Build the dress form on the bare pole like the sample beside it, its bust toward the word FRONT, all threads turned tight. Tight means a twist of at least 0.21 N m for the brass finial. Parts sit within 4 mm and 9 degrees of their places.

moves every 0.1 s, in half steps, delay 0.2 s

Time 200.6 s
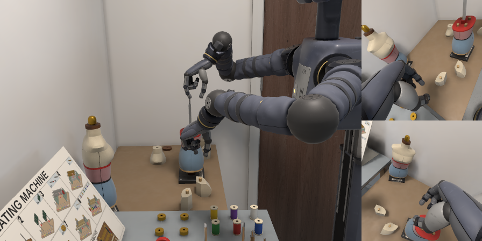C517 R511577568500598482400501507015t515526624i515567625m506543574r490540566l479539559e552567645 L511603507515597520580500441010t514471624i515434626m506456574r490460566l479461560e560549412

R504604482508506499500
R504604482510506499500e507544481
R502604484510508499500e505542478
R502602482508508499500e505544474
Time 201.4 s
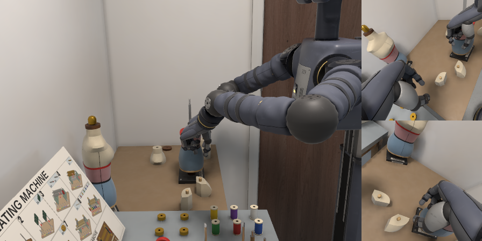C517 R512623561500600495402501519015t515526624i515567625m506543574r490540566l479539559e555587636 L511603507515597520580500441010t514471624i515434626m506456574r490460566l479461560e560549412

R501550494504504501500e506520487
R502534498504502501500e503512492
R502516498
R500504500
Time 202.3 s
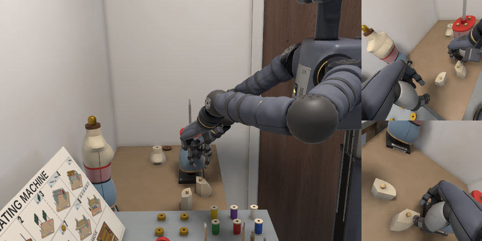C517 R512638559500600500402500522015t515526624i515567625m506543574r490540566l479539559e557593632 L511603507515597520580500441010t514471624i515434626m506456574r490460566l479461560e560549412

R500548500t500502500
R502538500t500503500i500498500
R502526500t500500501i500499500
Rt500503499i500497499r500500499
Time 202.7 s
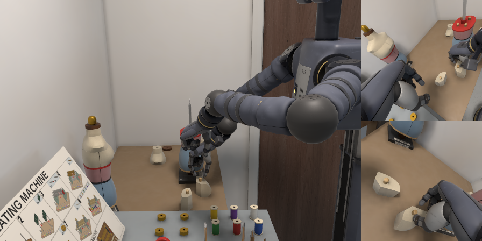C517 R513649559500600500402500522011t515528624i516566625m506543574r490540566l479539559e560596631 L511603507515597520580500441010t514471624i515434626m506456574r490460566l479461560e560549412

R500502500t500499500i499500500r499500500
Rt500504500i500497500
Ri500498501r500500501
Ri500496500
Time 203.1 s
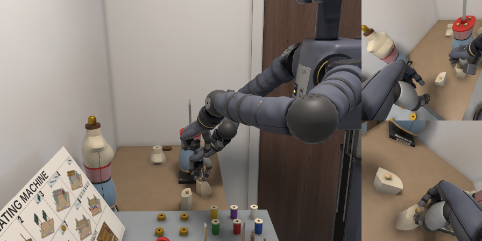C517 R513651559500600500402500522009t515530624i515565625m506543574r490540566l479539559e560597631 L511603507515597520580500441010t514471624i515434626m506456574r490460566l479461560e560549412

Rt500505500i500496500
Rt500505500i501495500
Rt500501500i501496500
Rt500499499i501495500
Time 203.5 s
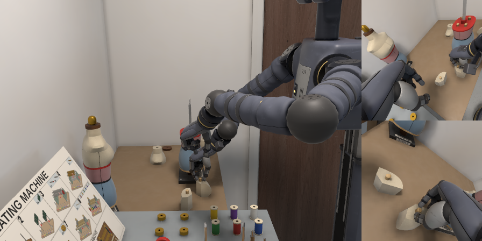C517 R513651559500600500402500522003t515534625i516560625m506543574r490540566l478539559e560597631 L511603507515597520580500441010t514471624i515434626m506456574r490460566l479461560e560549412

Rt500504499i500498499r500500499
Rt500510497i500495498m500500498r500500498l500501499
Rt501513497i501494498m500500497r500500497l501500497
Rt501511497r500500497l501501497
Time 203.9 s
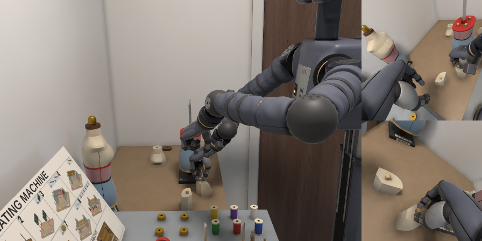C517 R513651559500600500402500522001t515534624i516558625m506543574r490540566l478539559e560597631 L511603507515597520580500441010t514471624i515434626m506456574r490460566l479461560e560549412

Rt501509497i501492497m500500497r500500497
Rt501508498m500500497r500500497l501501498
Rm500500497r500500497l500500498
hold
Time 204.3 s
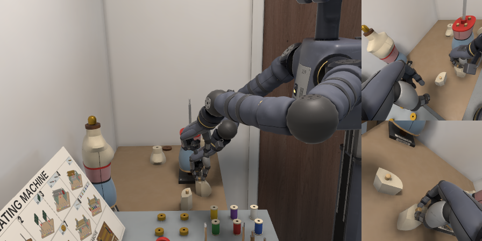C517 R513651559500600500402500522000t515536624i516558625m506544570r490540562l479540556e560597631 L511603507515597520580500441010t514471624i515434626m506456574r490460566l479461560e560549412

R500496500m500500497r500500497l500500498
R500476500e491488505
R502450500e487480508
R506424503t502509497m500500497r500501498l500501498e485474510
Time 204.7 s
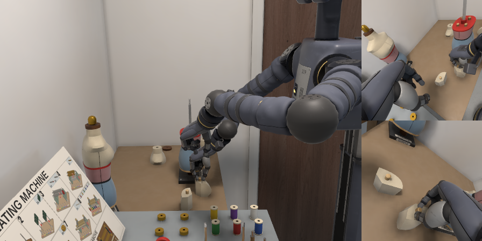C517 R513649559500600500402500522000t515536624i516558625m506544567r490540559l479540553e560596632 L511603507515597520580500441010t514471624i515434626m506456574r490460566l479461560e560549412

R509404505e482470512
R515396508e480468512
R519396509m500501498r499501499l500501499e477466509
R521398511e477466505
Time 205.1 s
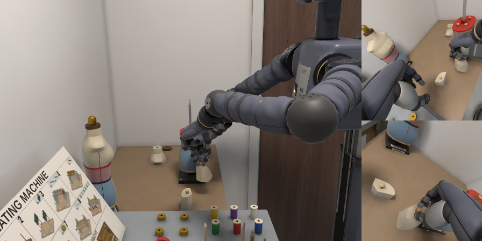C517 R515630560500600500402500522000t515536624i516558625m506544564r491541557l478541551e556590634 L511603507516597520580500441010t514471624i515434626m506456574r490460566l479461560e560549412

R521396511e473460503
R519396509r500502499e463436505
R519396509500498500500e457406506
R519396512e462388513
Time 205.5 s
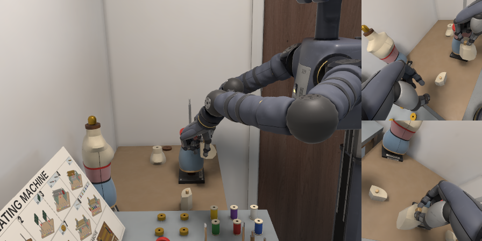C517 R519607562500600500402500522001t515536624i516558625m506545563r490542556l478542551e550579635 L511603507515597520580500441010t514471624i515434626m506456574r490460566l479461560e560549412

R520398519500500498500e475384519
R515406536e503382543
R511422558e536388565
R503456583e573420590
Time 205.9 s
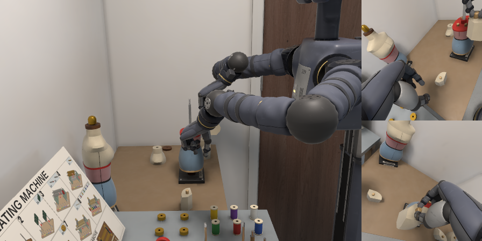C517 R523585567500600500402500521001t515536624i516558625m506545563r490543556l478542551e545555641 L511603507516597520580500441010t514471624i515434626m506456574r490460566l479461560e560549412

R495488598e597468595
R489514603e610500587
R483532599e612512573
R478538592e603522558
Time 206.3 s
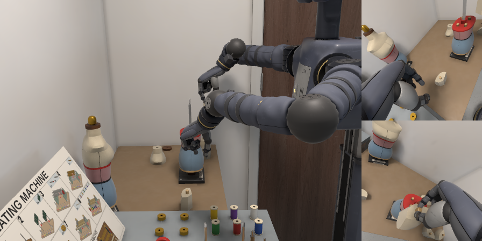C517 R523581587500600500402500521001t515536624i516558625m506545563r490543556l478542551e565545660 L511603508515597520580500441010t514471624i515434626m506456574r490460566l479461560e560549412

R475540583
R468540560
R461536533
R465526508
